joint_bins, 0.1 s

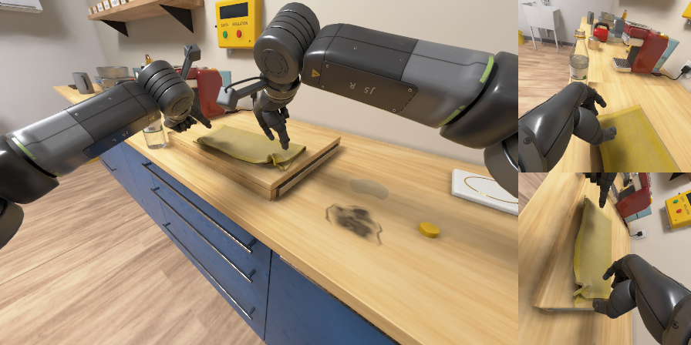R joints 138 17 -97 73 -99 80 -156, 661 -81 120, 16 -37 -91, 91 40 0, 28, tips 15 17 124, 15 76 125, 6 44 74, -10 40 66, -22 39 60. L joints 119 20 -80 63 -131 72 -64, 800 126 117, 60 -43 -67, -58 -81 0, 27, tips 15 -18 124, 15 -76 125, 6 -43 75, -10 -40 66, -21 -39 60. Torso joints 118. Head -4 16. Camera 232 -6 296, 85 -7 -53, -7 -100 2

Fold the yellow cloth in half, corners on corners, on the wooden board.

127 130 129 133 127 123 122 54 128 128 128 128 128 128 128 128 128 128 128 128 128 128 128 128 128 128 126 131 126 122 45 129 119 127 129 135 127 128 128 127 128 128 127 128 128 128 128 128 128
